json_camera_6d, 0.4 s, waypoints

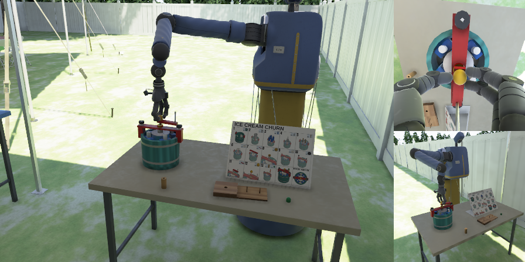R -198 -65 1787, -1 92 39, 28 -37 88, 23, tips 0 -25 158, 15 21 160, -15 21 160. Base. Camera 822, 1 -94 -35
{"arm": {"position": [-0.198, -0.065, 1.787], "rotation": [-0.960, -0.116, 0.257, 0.282, -0.373, 0.884], "gripper": 0.023, "thumb": [0.000, -0.025, 0.158], "index": [0.015, 0.021, 0.160], "middle": [-0.015, 0.021, 0.160]}, "base": [0.000, 0.000, 0.000]}

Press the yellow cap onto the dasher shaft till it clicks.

{"arm": {"position": [-0.198, -0.075, 1.782], "rotation": [-0.959, -0.118, 0.256, 0.281, -0.339, 0.898], "gripper": 0.025, "thumb": [0.000, -0.024, 0.158], "index": [0.015, 0.023, 0.160], "middle": [-0.015, 0.023, 0.160]}, "base": [0.000, 0.000, -0.001]}
